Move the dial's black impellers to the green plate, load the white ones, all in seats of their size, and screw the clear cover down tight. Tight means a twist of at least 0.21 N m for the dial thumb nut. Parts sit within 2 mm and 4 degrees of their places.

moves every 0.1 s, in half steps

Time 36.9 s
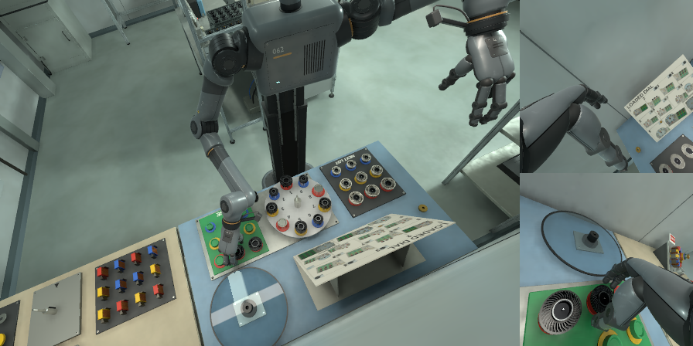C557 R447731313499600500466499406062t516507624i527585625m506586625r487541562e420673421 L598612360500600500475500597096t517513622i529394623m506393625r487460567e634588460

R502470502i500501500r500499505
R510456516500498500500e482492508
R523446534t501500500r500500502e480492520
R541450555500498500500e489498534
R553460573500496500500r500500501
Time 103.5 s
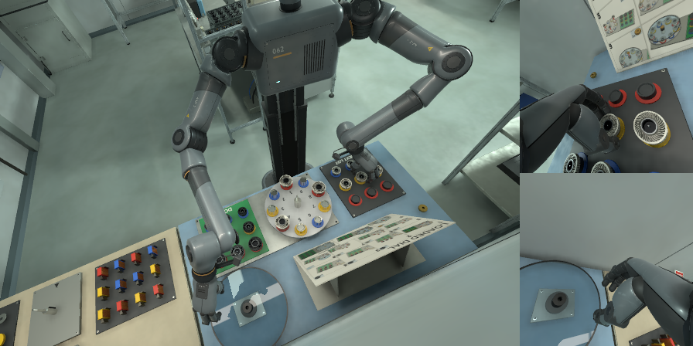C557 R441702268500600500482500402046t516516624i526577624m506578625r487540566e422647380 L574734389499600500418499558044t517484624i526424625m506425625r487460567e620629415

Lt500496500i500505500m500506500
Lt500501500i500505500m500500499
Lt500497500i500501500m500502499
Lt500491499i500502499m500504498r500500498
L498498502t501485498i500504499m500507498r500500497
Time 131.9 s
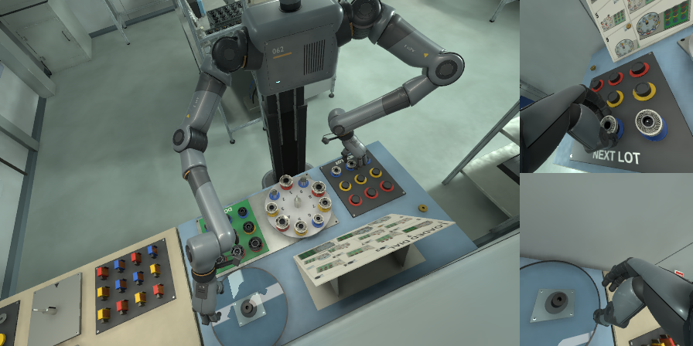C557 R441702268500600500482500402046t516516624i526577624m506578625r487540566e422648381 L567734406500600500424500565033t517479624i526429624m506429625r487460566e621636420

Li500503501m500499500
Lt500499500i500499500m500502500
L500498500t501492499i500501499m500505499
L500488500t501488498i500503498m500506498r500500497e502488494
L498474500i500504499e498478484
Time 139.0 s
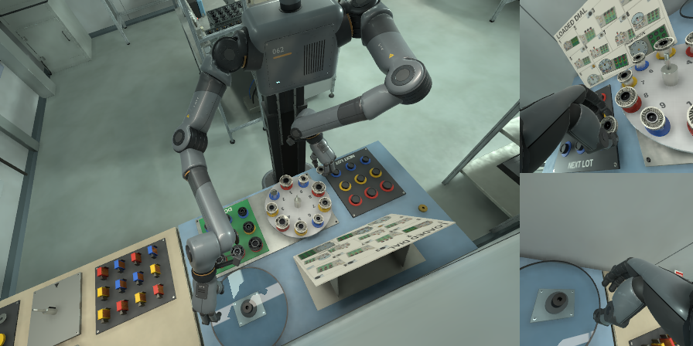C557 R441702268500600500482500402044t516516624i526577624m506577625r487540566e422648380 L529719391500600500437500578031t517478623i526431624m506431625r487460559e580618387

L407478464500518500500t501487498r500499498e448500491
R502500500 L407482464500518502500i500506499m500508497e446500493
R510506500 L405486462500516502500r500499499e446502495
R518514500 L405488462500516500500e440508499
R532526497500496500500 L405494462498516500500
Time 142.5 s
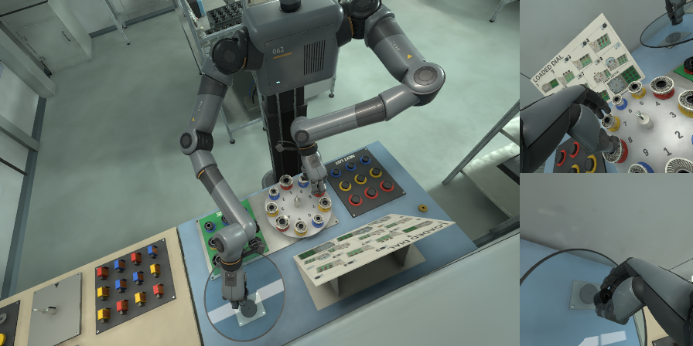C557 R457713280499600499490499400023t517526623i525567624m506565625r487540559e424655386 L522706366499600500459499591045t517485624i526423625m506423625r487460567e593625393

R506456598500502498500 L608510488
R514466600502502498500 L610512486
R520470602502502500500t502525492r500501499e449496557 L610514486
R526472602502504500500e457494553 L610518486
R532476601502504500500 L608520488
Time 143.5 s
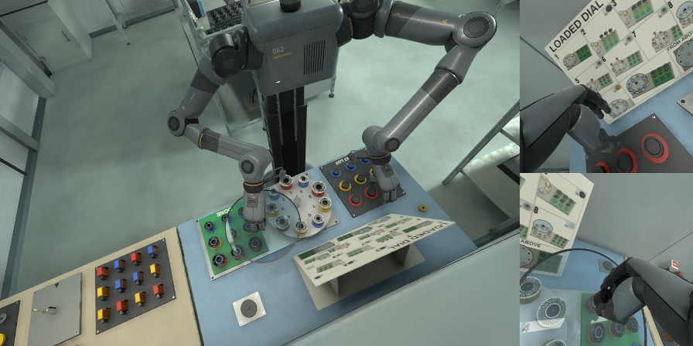C557 R475701333499600499485498401023t517526623i525567624m506565625r487542557e406659413 L581716359499600500459499591045t517485624i526423625m506423625r487460567e627611420

R569492583502502500500e526530508 L606528486
R575494579502502500500e538536501 L604530488
R581496573e548538495 L604532488
R581502565500502500500e556538491 L604536486
R579506555e558536489 L602538486
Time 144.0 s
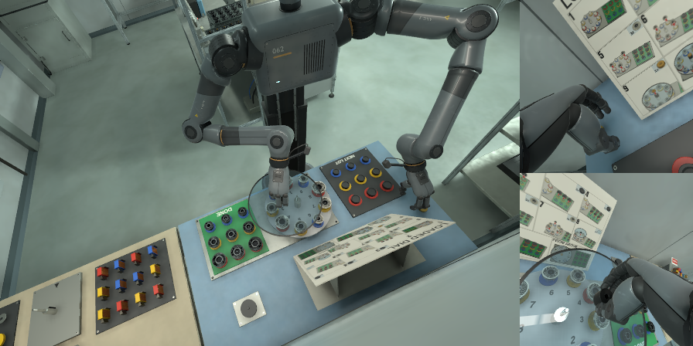C557 R496701353499600499483498401023t517526623i525567624m506565625r487542557e416668413 L610726355499600501459499591045t517485624i526423625m506423625r487460567e631611428

R567512541502500500500 L590540488
R553516529 L574538491
R532516519 L548532495
R514516510 L526522496
R504510504 L510512500
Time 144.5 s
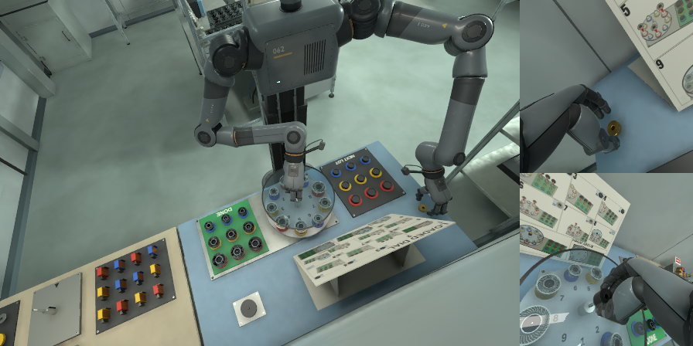C557 R506705359499600499483499401023t517526623i525567624m506565625r487542557e426674412 L625734353499600500459499591045t517485624i526423625m506423625r487460567e630615427

hold
hold
hold
hold
R500500500500500502500
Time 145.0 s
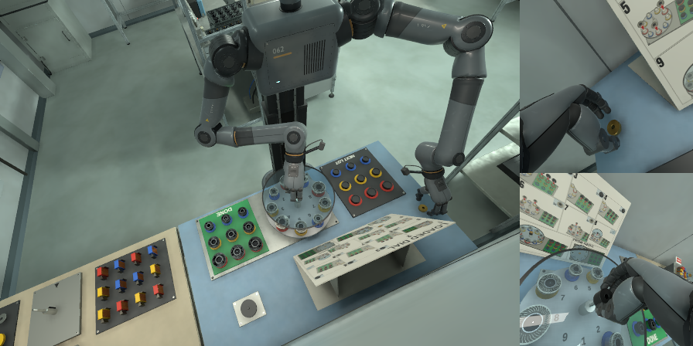C557 R506705359499600499483499401023t517526623i525567624m506565625r487542557e426674413 L625735353499600500458500591045t517485624i526423625m506423625r487460567e630616427

R500504500
R500506502500500502500
R500508502
R500508500
R500508500
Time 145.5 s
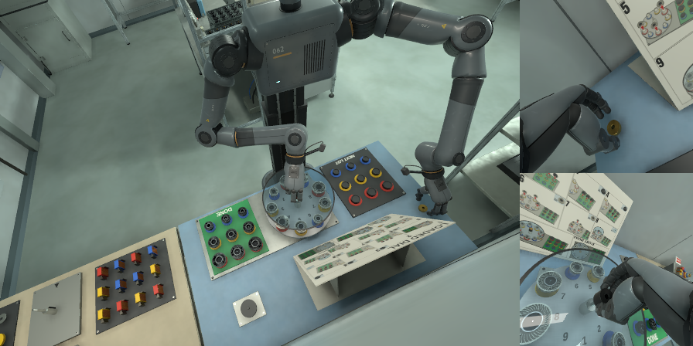C557 R506708359497600500483499401023t517526623i525567624m506565625r487542557e426674413 L625735353499600500458500591045t517485624i526423625m506423625r487460567e630616427

R500508500
R500508500
R500508502
R500508502
R500508500
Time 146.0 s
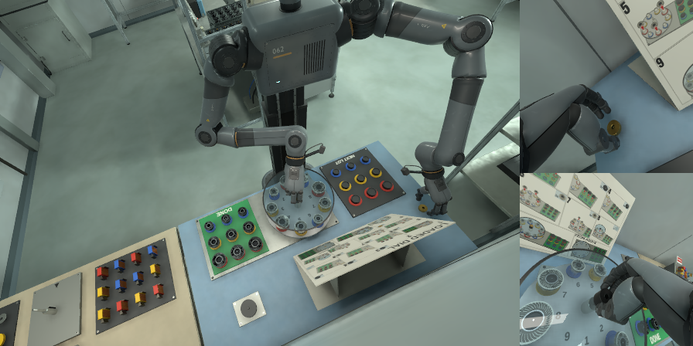C557 R506710359498600500483499401023t517526623i525567624m506565625r487542557e426674413 L625735353499600500458500591045t517485624i526423625m506423625r487460567e630616427

R500508500
R500508500
R500508500
R500506502
R500506502 L500500500
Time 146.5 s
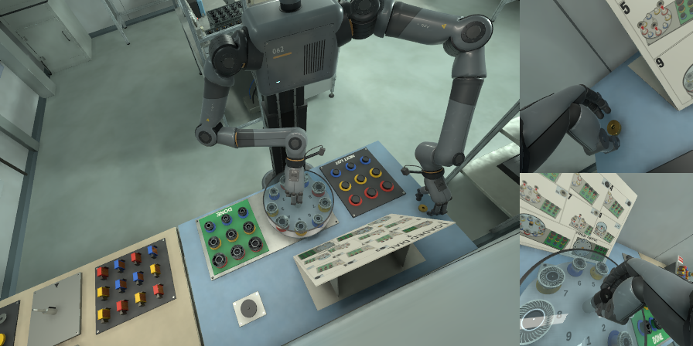C557 R506713359498600500483499401023t517526623i525567624m506565625r487542557e426674414 L625735353499600500458500591045t517485624i526423625m506423625r487460567e630616427

R500508500
R500510500e496498496
R500508500
R500506500
R500508502
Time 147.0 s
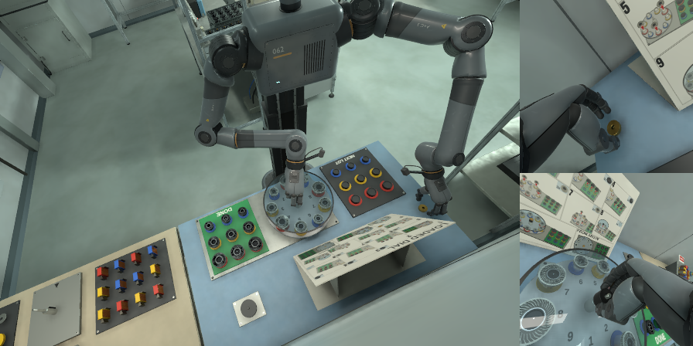C557 R506716359497600500483499401023t517526623i525567624m506565625r487542557e426674414 L625735353499600500458500591045t517485624i526423625m506423625r487460567e630616427

R500508502
hold
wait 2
R500500500t501513497i500494499m500493498
R500500500500502500500t500501500i500499500m500499500
Rt500499500i500501500m500501500
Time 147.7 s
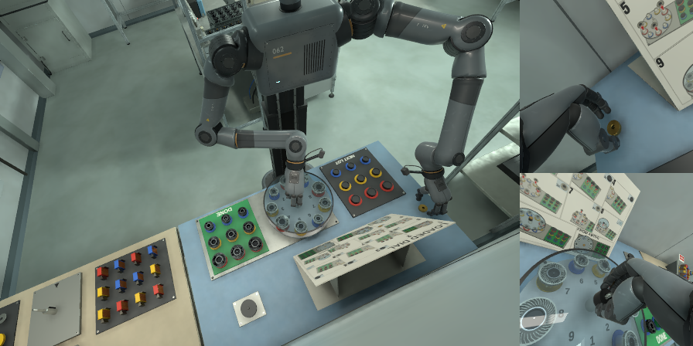C557 R506716359498600499482499402026t517525624i525568625m506566625r487542557e426674414 L625735353499600500458500591045t517485624i526423625m506423625r487460567e630616427

Rt500499500i500502500m500502500
Rt500499500i500502500m500502500
Rt500498500i500503500m500503500
R500498500t500492500i501508500m500509499r500499504
R500492500500498500500m500509499r500498506
R500482500t500495500r500499507
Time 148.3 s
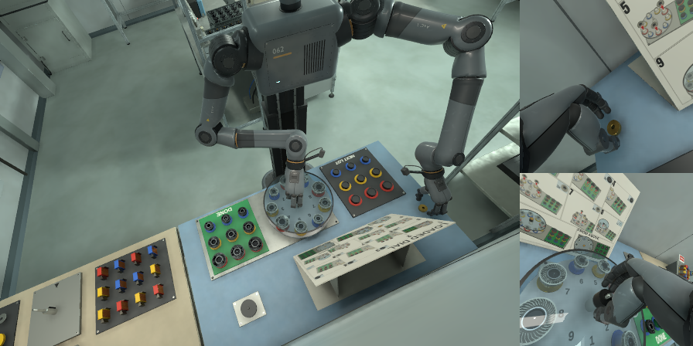C557 R506715359498600500483499401043t517517624i526576625m506576624r487540561e426674414 L625735353499600500458500591045t517485624i526423625m506423625r487460567e630616427

R496472498m500502500r500500506
R482458492r500500504
R462450485
R434456475e446468501
R411470468e428456511
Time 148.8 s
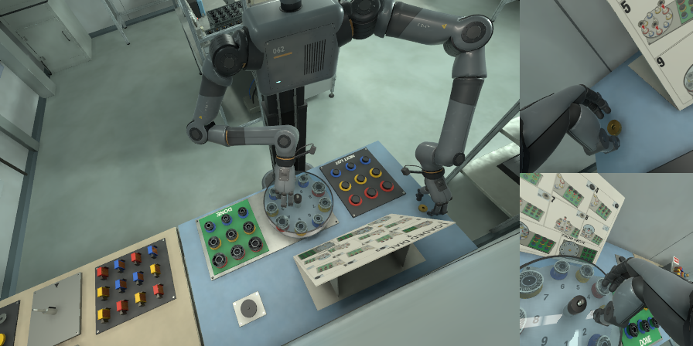C557 R496704355498600500483499401044t517516624i526577625m506577625r487540566e419671414 L625735353499600500458500591045t517485624i526423625m506423625r487460567e630616427

R403482462500500498500e424450521
R401488462500502498500e428446527
R401490462e435444529
R403494462e441442531
R401496462500502500500e447440531
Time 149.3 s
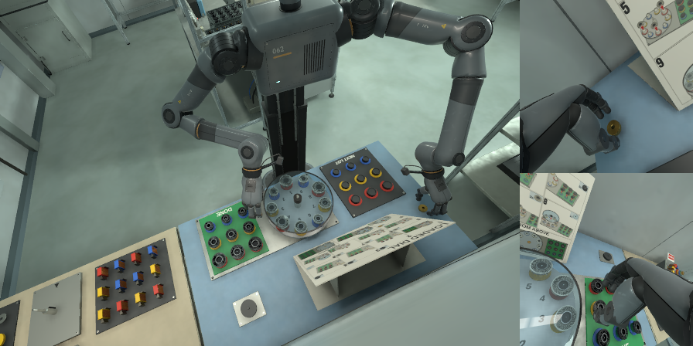C557 R469702344499600500483500402044t517516624i526577625m506577625r487540566e400656421 L625735353499600500458500591045t517485624i526423625m506423625r487460567e630616427

R399498462e453440531
R399500462e460444527
R403500464e468450525
R413500468498500500500e476456520
R428500473
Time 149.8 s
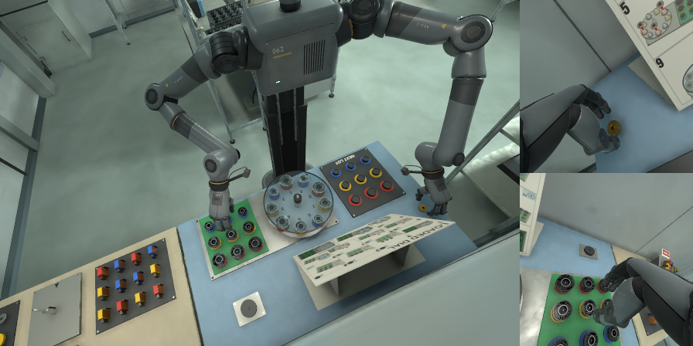C557 R443701334500600500482500402044t517516624i526577625m506577625r487540566e390641428 L625735353499600500458500591045t517485624i526423625m506423625r487460567e630616427

R450502481
R470502489500502500500
R484500494
hold
hold
hold
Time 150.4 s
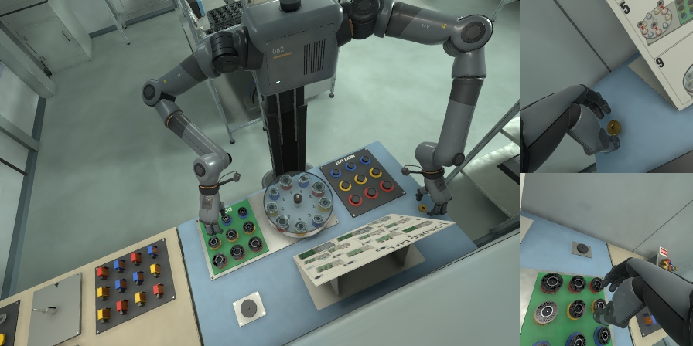C557 R437702332500600500482500402044t517516624i526577625m506577625r487540566e389638429 L625735353499600500458500591045t517485624i526423625m506423625r487460567e630616427

L500508500t500495500i500505500m500506500
L498518498
L498522498t500495500i500505500m500506500
L500520500t500495500i500505500m500506500
L500514500t500496500i500505500m500506500
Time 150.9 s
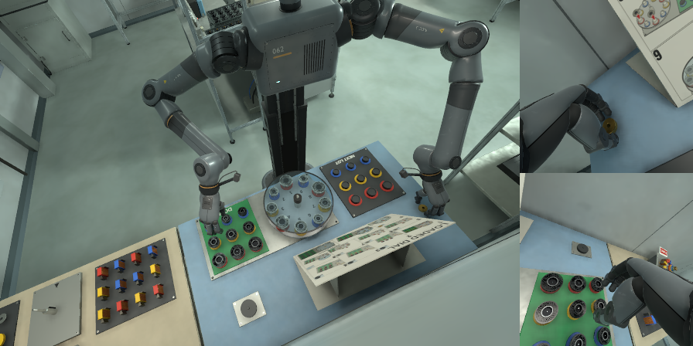C557 R437702332500600500482500402044t517516624i526577625m506577625r487540566e389638429 L624739352499600500458499591033t517479624i526429625m506430625r487460567e629619425

Lt500495500i500505500m500506500
L500502500t500495500i500505500m500506500
Lt500495500i500505500m500503500
Lt500500499i500505500m500500499
Lt500498499i500501500m500503499
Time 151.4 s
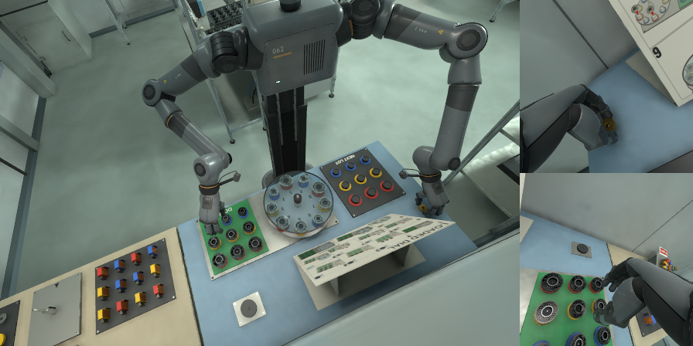C557 R437702332500600500482500402044t517516624i526577625m506577625r487540566e389638429 L624740352499600500458500591024t517476624i525435625m506435625r487460567e629620425

Lt501492498i500503499m500506498r500500499
L500498502t501486497i500504498m500508498r500500497
L500488502
L494472500i500504499r500500497
L472456500500498500500i500505499r500500497
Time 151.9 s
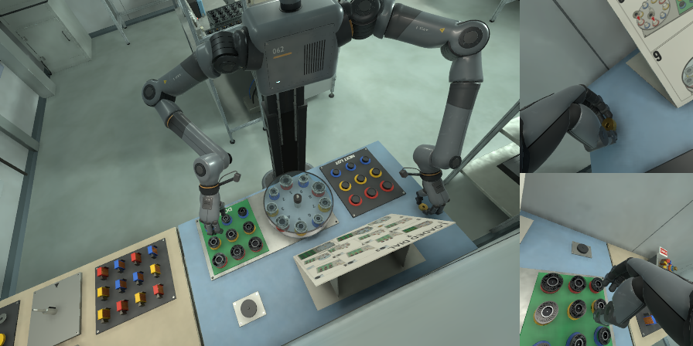C557 R438702332500600500482500402044t517516624i526577625m506577625r487540566e389638429 L624737352499600500458500591022t517474623i525436624m506436625r487460564e629618426

L448446503500494500500t501487497m500507497r500500497
L426446505500490500500i500506498m500508497r500500497
L408448504500486500500t501485496i499507498r500500497
L398456504502480500500t501483496m500509496e490490476
L396460504502476500500r500499498e481496462
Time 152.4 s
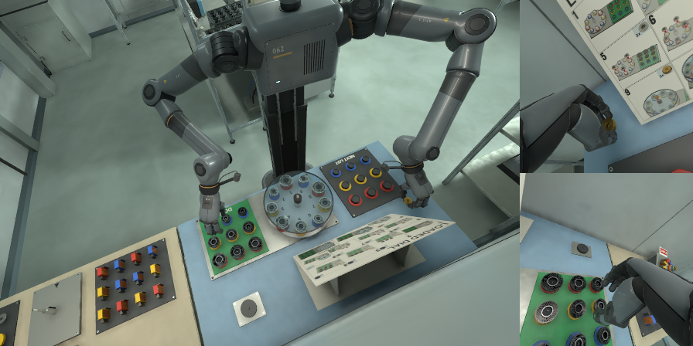C557 R438702332500600500482500402044t517516624i526577625m506577625r487540566e389638429 L603723354499600500448500585022t517474623i525436624m506436625r487460559e630612426

L394464504500474500500t501484496
L394468506500472500500
L394472506500472500500r500499499
L394472506502470500500
L392474506502468500500
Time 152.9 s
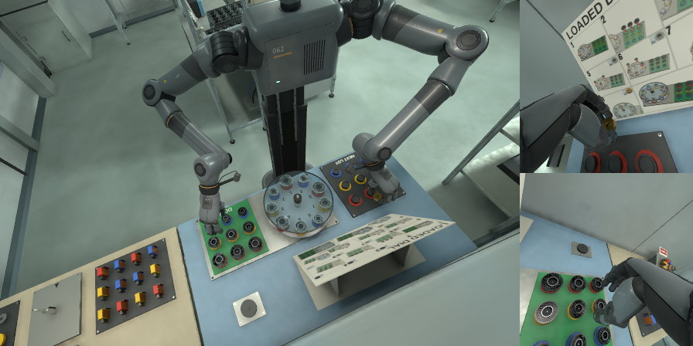C557 R438702332500600500481500402044t517516624i526577625m506577625r487540566e389638429 L574714356499600500427499569021t517474623i525436624m506436625r487458557e620617412

L392476506500468500500
L390478506500468500500
L390480506500470500500
L392480506500472500500
L392482508502474500500e403520454
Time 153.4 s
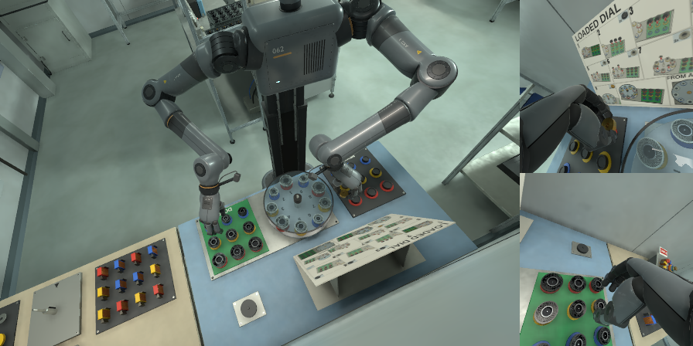C557 R437702332500600500481500402044t517516624i526577625m506577625r487540566e389638429 L544708357499600499410499544021t517474623i525436624m506436625r487458557e599626396

L390484508502476500500e391496452
L392486506500480500500e385476456
L396490506500484500500e389482470
L404494506500488500500
L420500505500492500500
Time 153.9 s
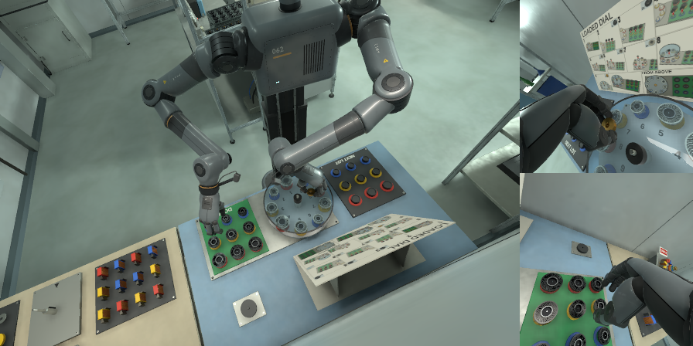C557 R437702332500600500481500402044t517516624i526577625m506577625r487540566e389638429 L515705359500600500404500527021t517474623i525436624m506436625r487458557e570624387

L440506505
L462510503500498502500
L480512500
L492508500
hold
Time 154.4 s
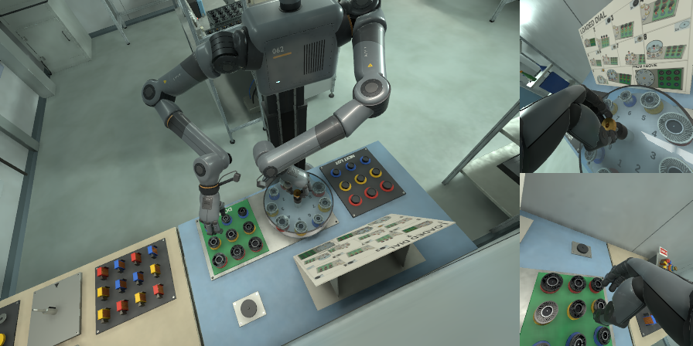C557 R437702332500600500482500402044t517516624i526577625m506577625r487540566e389638429 L505707360500600500403499525021t517474623i525436624m506436625r487458557e559627388

hold
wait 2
L502502500
L504506498
L504508498
L502510500
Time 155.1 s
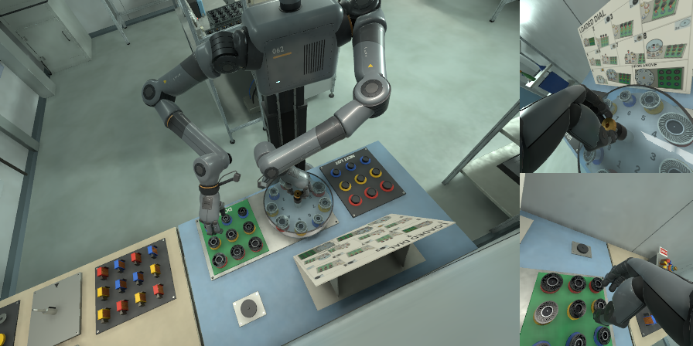C557 R437702332500600500482500402044t517516624i526577625m506577625r487540566e389638429 L506708359499600500403499525021t517474623i525436624m506436625r487458557e560628388

L500510502
L500510500
L502512500
L502508500500508500500
L502504500498542500500
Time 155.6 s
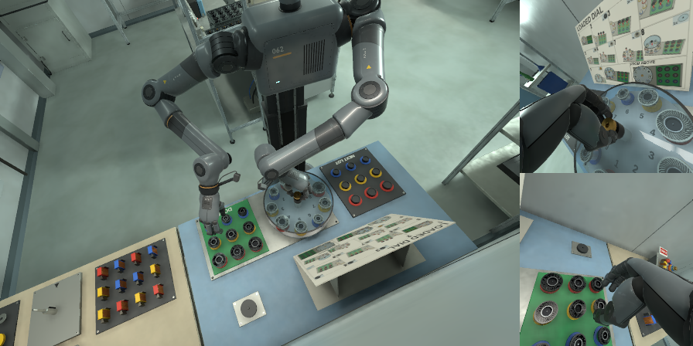C557 R437702332500600500481500402044t517516624i526577625m506577625r487540566e389638429 L506711359499600501404499527021t517474624i525436624m506436625r487458557e559629388

L502502498498580500500
L502502498500598500500
L500502498500602500500e552450491
L500502498500602500500
L502502498500594500500
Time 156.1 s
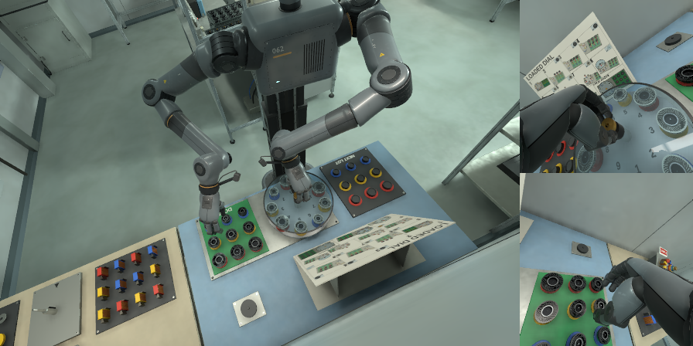C557 R437702332500600500482500402044t517516624i526577625m506577625r487540566e389638429 L505711360499600500458500591021t517474624i525437624m506437624r487458557e571616386

L502502498500560500500
L502502498
R500500498
Lt499483496m500507498r500499499
L500500498
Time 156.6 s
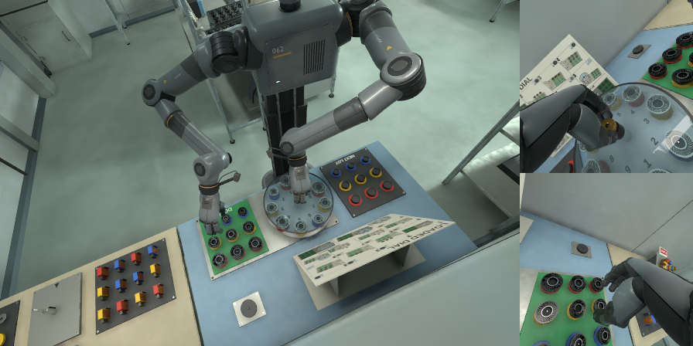C557 R437702332500600500482500402044t517516624i526577625m506577625r487540566e389638429 L505711360499600500483500599021t517474624i525437624m506437624r487458557e575612386

hold
hold
hold
L502502498500502500500t501486496i500506498
L504504498t500494499i500502499m500503499
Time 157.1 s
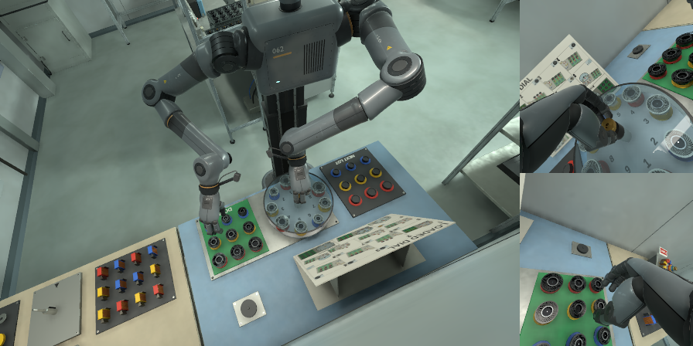C557 R437702332500600500482500402044t517516624i526577625m506577625r487540566e389638429 L505711360499600500484499599022t516474624i525437624m506436625r486457556e575612386

L504502498500502500500t500501500i500499500m500499500
L506502502t500501500
L520502520500496500500t500501500i500498500m500498500
L525498536500492500500t500502500i500498500m500497500
L482498522500490500500t500504500i500499500m500495500r500500501
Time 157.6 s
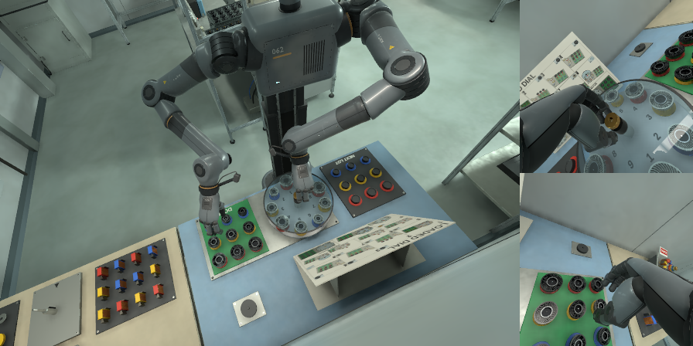C557 R437702331500600500481500402044t517516624i526577625m506577625r487540566e389638429 L508711362499600500481500598030t516477624i526427625m506434625r486457556e577611386

L436500497502492500500t500503500i500502499m500493500r500501505
L447500471502494500500t500501500m500495500
L491500454500494500500r500501505
L544500471500492500500i500499500r500501505
L570500509500492502500r500501505
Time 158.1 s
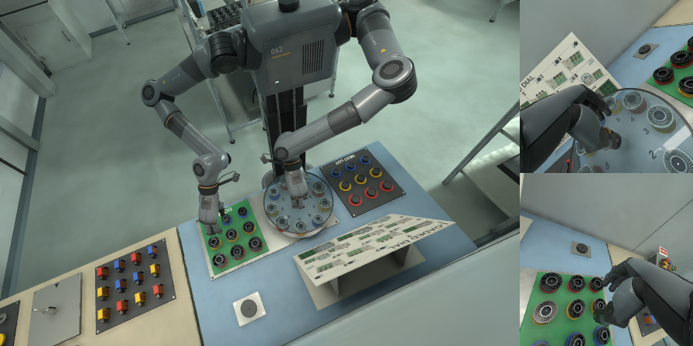C557 R436702332500600500481500402044t517516624i526577625m506577625r487540566e389638429 L504711356500600501474499597037t519481624i526429624m506427625r487459563e573613386

L553500541500492500500t497497499r500501504
L513500552500492500500t496492499
R502500500 L455500527500492500500t499496499
L420500485500492498500t500499500
L445500459502494498500e460522499
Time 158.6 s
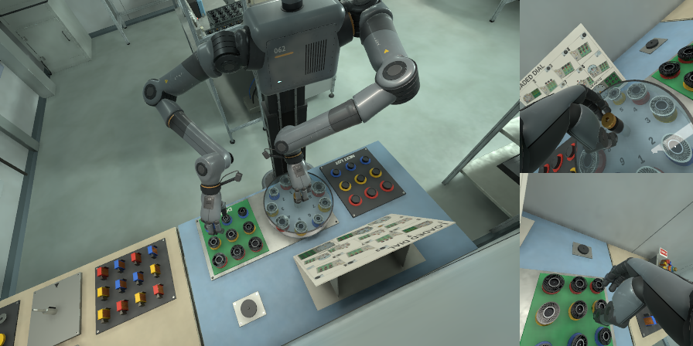C557 R438701332499600500482500402044t517516624i526577625m506577625r487540566e389638429 L503711361500600500466500594036t516478623i526426625m506424625r487460567e569615386

L499500452500494500500i500503500m500504499e506512502
R500498502 L550498477498494502500i500501500e540496503
R508496502 L572498517500492502500e548482503
L549502547500492500500e526490502
L503500552498492500500e496506500
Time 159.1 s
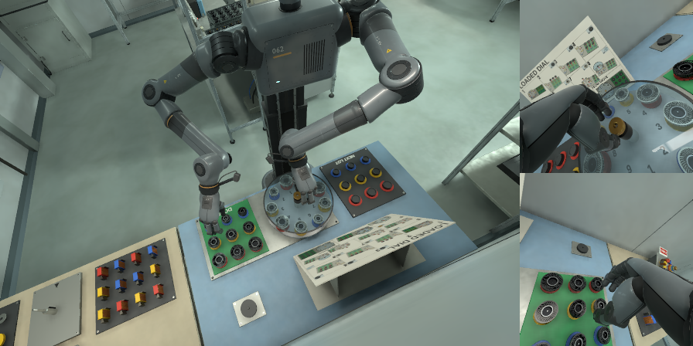C557 R438702332500600500481500402044t517516624i526577625m506577625r487540566e389638429 L510711361499600500460499591036t517481624i526428625m506428625r487460567e575615386

L448500519500492500500
L422502475502492498500
L453502455502494500500
L507500454500494500500
R500498504 L554498483498494500500
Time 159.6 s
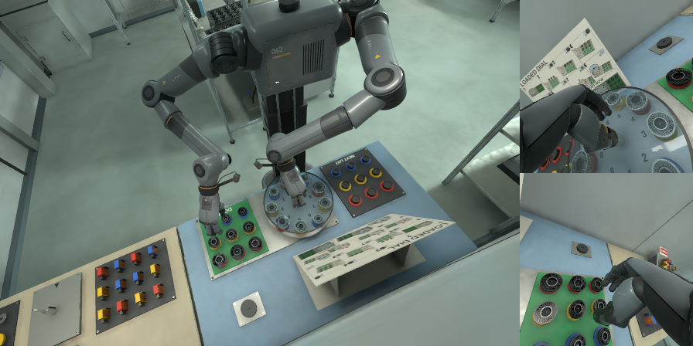C557 R437702331500600500482500402044t517516624i526577625m506577625r487540566e389638429 L502712356500600501453500588034t516478624i526428625m506428625r487460567e567618386

R506496502 L568498525500492502500
L543500551500492500500
L497500552500492498500t496493499
L448502515500492500500
L425502467500492500500t500499500e440528501
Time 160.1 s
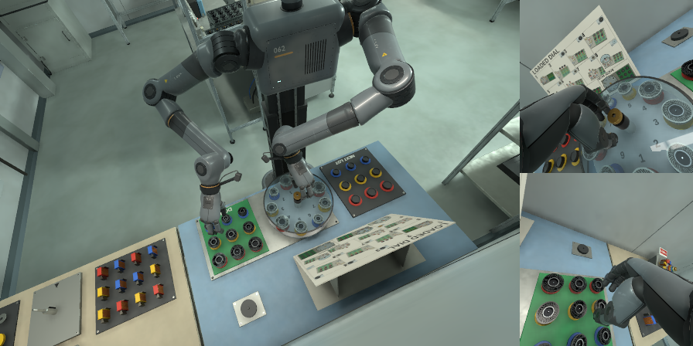C557 R438701332499600500482500402044t517516624i526577625m506577625r487540566e389638429 L507711363499600500446500584036t516478623i526424625m506428625r487460567e569618386

L459500449502494500500e472520502
L513500454500494500500t501501500
L556500491498494500500
L565500533500492502500
L535500555500492500500t496498500
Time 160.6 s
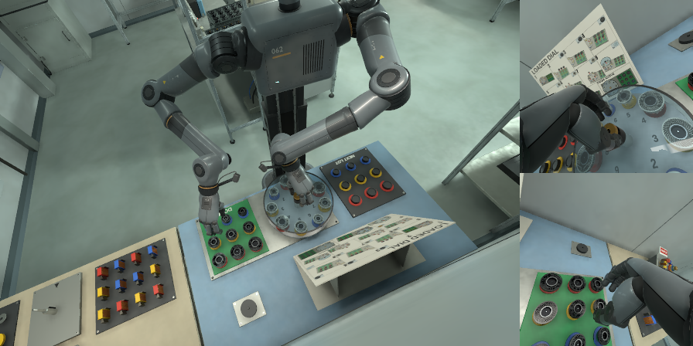C557 R437702332500600500481500402044t517516624i526577625m506577625r487540566e389638429 L508712359499600500440499580041t521485624i526428625m506428625r487460567e571619386

L489500552500492498500t495492499
L446500509500492498500t498496500
L431500459500492500500t500499500
L467500445502494502500
L519500456502494500500
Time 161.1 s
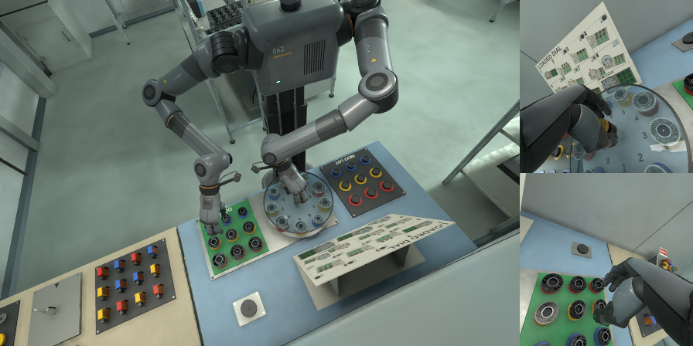C557 R437702331500600500482500402044t517516624i526577625m506577625r487540566e389638429 L501712357500600501434499575034t516478624i526428625m506426625r487460567e563622387

L556500495500494500500
L561500539498492502500
L527500560498492500500e520506502
L483500550500492498500t496492499e482518502
R500500500 L446500503502492498500t499497499
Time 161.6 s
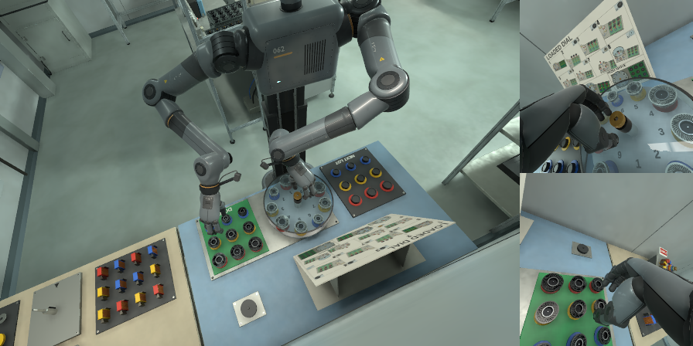C557 R438701332500600500481500402044t517516624i526577625m506577625r487540566e389638429 L508711365499600500429499570034t517479624i526428625m506428625r487460567e568622387

L437502451500492500500t500499500
L473502440500494502500t500501500
L525500458500494502500
L558498503500494500500
L555498543500494500500
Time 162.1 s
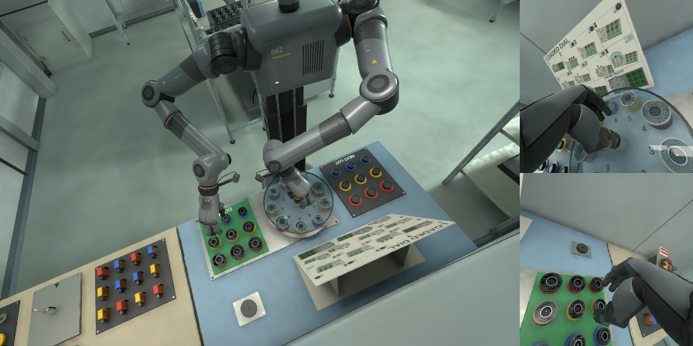C557 R437702331500600500481500402044t517516624i526577625m506577625r487540566e389638429 L506712356499600500424499565037t520481624i526428625m506428625r487460567e566623387

L519500536t497497500
L478500506t496491499
L470500495500500500500t499493499
hold
Lt501500500
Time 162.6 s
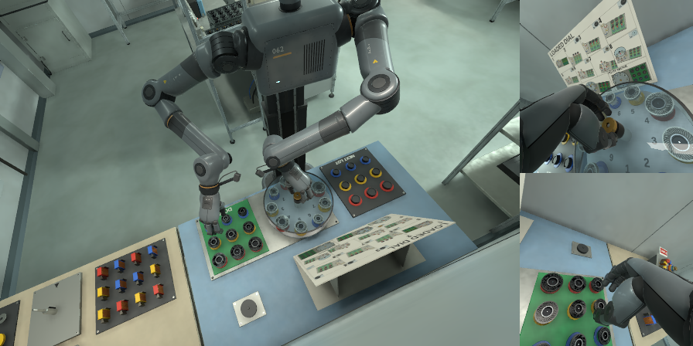C557 R437702332500600500482500402044t517516624i526577625m506577625r487540566e389638429 L505712360500600500423499563032t516477623i526428625m506428625r487460567e564623387

hold
Lt501502500
hold
L498500514500498500500t500501500
L499502538500494500500
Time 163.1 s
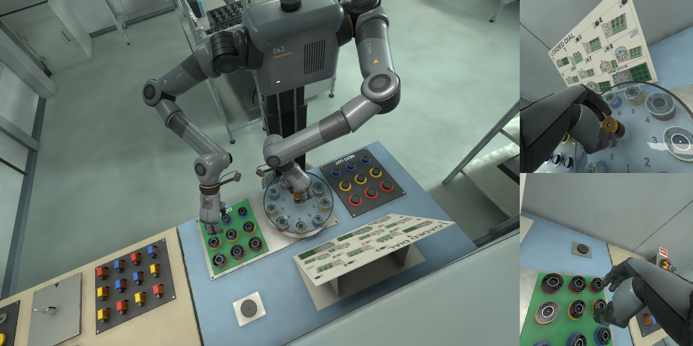C557 R438702332500600500482500402044t517516624i526577625m506577625r487540566e389638429 L506712361499600500422499563034t517479623i526428625m506428625r487460567e564624387

L486502524500492500500e492516504
L462500473500492500500
L469500445500494500500
L509500448500494502500i500505499
L544502483500492500500i500501500
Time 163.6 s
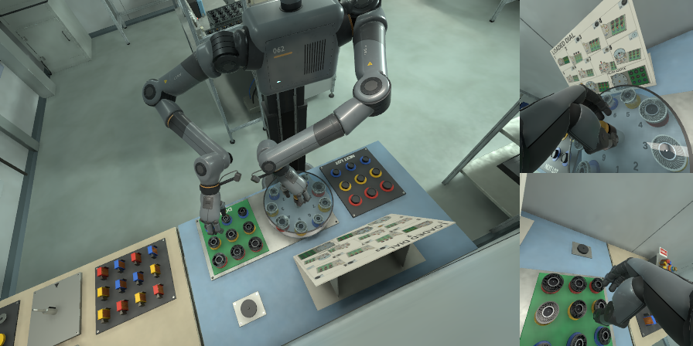C557 R438702332500600500482500402044t517516624i526577625m506577625r487540566e389638429 L503712355500600500418500557035t517479623i526428624m506428625r487460567e560626387

L557500531500492500500
L531498559500492500500
L491500560500492500500t495494500
L456500521500492500500t497493500
L443500459500492498500t499498500e442522509
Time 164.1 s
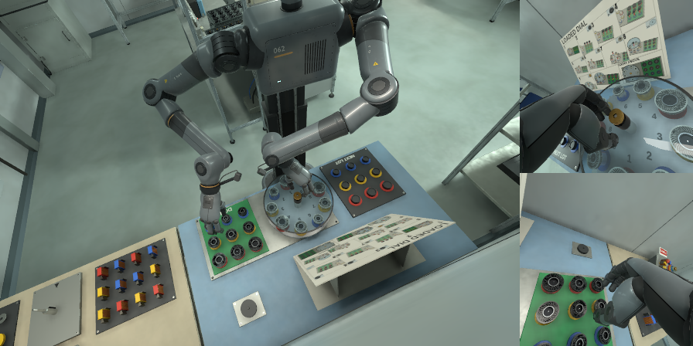C557 R438701332500600500482500402044t517516624i526577625m506577625r487540566e389638429 L506712365499600500414500550035t516479624i526426625m506428625r487460567e562627388

L467502433500494500500e466518507
L515502448500494502500t501501500e510504500
L548500489500494500500m500505499e544498497
L553498539500492502500m500501500
L523500564500492502500
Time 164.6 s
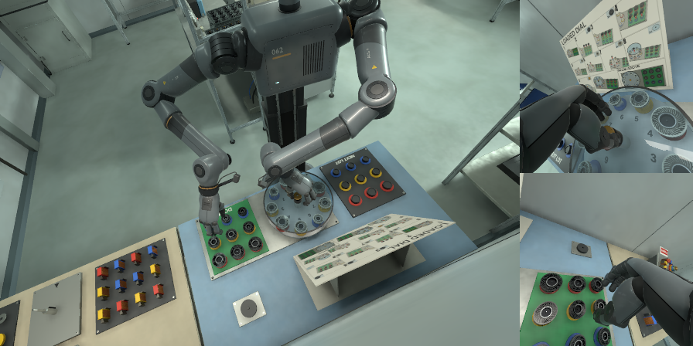C557 R437702331500600500481500402044t517516624i526577625m506577625r487540566e389638429 L508712358498600500410499544040t521485624i526428625m506428625r487460567e565628388

L483500558500492498500t495493499
L454500513500492498500
L449502451500492498500
L477502428500494500500
L521500450500494502500t501500500
